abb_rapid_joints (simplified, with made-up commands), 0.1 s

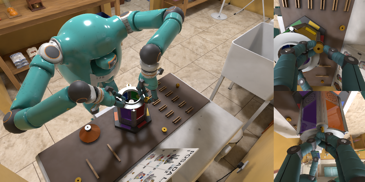R joints 70 63 -22 115 108 -81 -116, 437 -99 185, 0 68 -74, -100 0 -1, 0, tips 0 -4 145, 12 2 145, -12 3 146. L joints 130 39 -87 82 -66 88 69, 497 -6 185, 0 0 -100, 100 0 0, 14, tips 0 16 145, 12 -15 146, -12 -15 146. Torso joints 429. Base. Camera 847 -362 777, -51 44 -74, 65 76 0
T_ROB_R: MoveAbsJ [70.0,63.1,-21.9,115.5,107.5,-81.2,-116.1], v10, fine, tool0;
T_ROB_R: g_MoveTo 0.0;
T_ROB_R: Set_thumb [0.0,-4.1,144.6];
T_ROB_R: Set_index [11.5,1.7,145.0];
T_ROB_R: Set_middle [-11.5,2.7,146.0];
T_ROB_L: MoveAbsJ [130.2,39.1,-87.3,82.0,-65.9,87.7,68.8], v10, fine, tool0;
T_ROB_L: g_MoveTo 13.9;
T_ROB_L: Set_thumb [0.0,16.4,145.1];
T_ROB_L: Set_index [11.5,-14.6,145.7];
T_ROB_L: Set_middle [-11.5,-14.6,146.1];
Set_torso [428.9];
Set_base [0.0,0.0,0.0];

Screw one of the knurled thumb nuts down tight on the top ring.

T_ROB_R: MoveAbsJ [69.8,63.0,-22.3,115.5,107.1,-81.3,-116.1], v50, fine, tool0;
T_ROB_R: Set_thumb [0.0,-0.8,143.4];
T_ROB_R: Set_index [11.5,-0.1,144.9];
T_ROB_R: Set_middle [-11.5,-0.3,144.7];
T_ROB_L: MoveAbsJ [127.9,38.8,-83.5,82.0,-68.6,90.2,40.5], v200, fine, tool0;
T_ROB_L: g_MoveTo 0.0;
T_ROB_L: Set_thumb [0.0,4.7,140.4];
T_ROB_L: Set_index [11.5,-7.7,143.4];
T_ROB_L: Set_middle [-11.5,-5.6,143.1];
Set_base [-0.1,0.0,0.0];
